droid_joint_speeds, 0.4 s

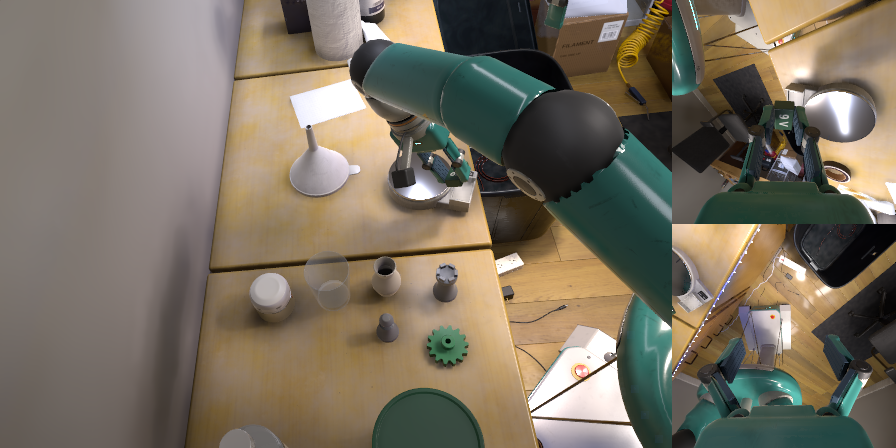R joints -10 28 79 -20 78 16, 524 -197 224, 0 0 -100, 0 -100 0, 96. L joints -7 51 67 0 82 123, 529 95 103, -34 -29 -90, 85 32 -42, 25. Torso joints 538. Camera 244 546 735, 47 -34 -82, -72 -68 -13

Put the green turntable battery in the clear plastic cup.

[0.00, 0.00, 0.00, 0.00, 0.00, 0.00, 0.00, -0.06, -0.17, -0.06, -0.62, 0.19, -0.23, 1.00, 0.000]
